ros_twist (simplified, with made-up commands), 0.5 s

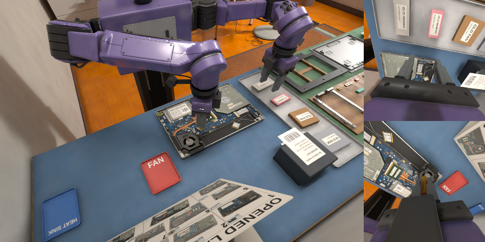R 520 54 938, 0 0 -100, 88 -48 0, 16. L 429 360 921, 0 0 -100, 99 16 0, 50. Base. Camera 846 -97 1390, -60 16 -78, 31 95 -4

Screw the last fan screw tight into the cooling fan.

right_twist: {linear: {x: 0.003, y: 0.001, z: 0.000}, angular: {x: 0.00, y: 0.01, z: 2.25}}
right_gripper: {position: 0.000}
left_twist: {linear: {x: 0.000, y: 0.000, z: 0.000}, angular: {x: 0.00, y: 0.00, z: 0.00}}
left_gripper: {position: 0.050}
cmd_vel: {linear: {x: 0.000, y: 0.000}, angular: {z: 0.000}}
